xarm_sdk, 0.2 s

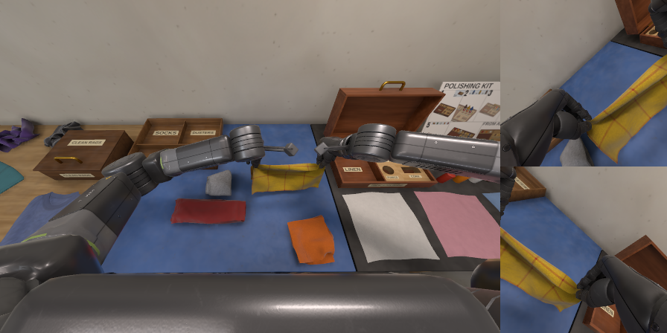R 414 -248 155, -4 -1 -100, 99 10 -4, 0, tips 13 36 126, 19 51 126, 3 52 127, -12 47 122, -28 49 109. L 414 -22 154, -3 0 -100, -99 11 3, 0, tips 16 -39 125, 23 -52 126, 4 -49 125, -13 -47 122, -28 -49 109. Base. Head 0 54. Camera 67 -2 624, 58 0 -82, 0 -100 0
right.set_servo_cartesian([414.1, -247.6, 154.9, -177.9, 0.4, 95.5])
right.set_gripper_position(0)
right.move_thumb(13.4, 36.2, 125.5)
right.move_index(19.0, 50.7, 125.6)
right.move_middle(2.7, 51.7, 127.0)
right.move_ring(-12.2, 47.4, 122.0)
right.move_little(-27.8, 49.1, 109.4)
left.set_servo_cartesian([413.7, -22.3, 153.9, 178.1, -0.3, -96.2])
left.set_gripper_position(0)
left.move_thumb(15.8, -39.3, 125.3)
left.move_index(22.6, -52.3, 126.3)
left.move_middle(3.7, -49.4, 124.6)
left.move_ring(-12.9, -47.0, 121.9)
left.move_little(-28.0, -49.0, 109.1)
base.move(0.0, 0.0, 0.0)
head.move(0.0, 54.5)

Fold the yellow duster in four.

right.set_servo_cartesian([414.0, -247.6, 155.0, -177.9, 0.4, 95.5])
right.set_gripper_position(1)
right.move_thumb(17.2, 61.9, 115.8)
right.move_index(19.3, 37.7, 120.5)
right.move_middle(4.4, 41.8, 121.9)
right.move_ring(-12.1, 47.6, 121.9)
right.move_little(-27.6, 49.2, 109.4)
left.set_servo_cartesian([413.7, -22.3, 154.0, 178.1, -0.3, -96.2])
left.move_thumb(17.4, -62.7, 115.8)
left.move_index(19.8, -37.4, 120.3)
left.move_middle(4.0, -44.8, 122.1)
left.move_little(-27.9, -49.8, 109.1)
base.move(0.1, 0.0, 0.0)
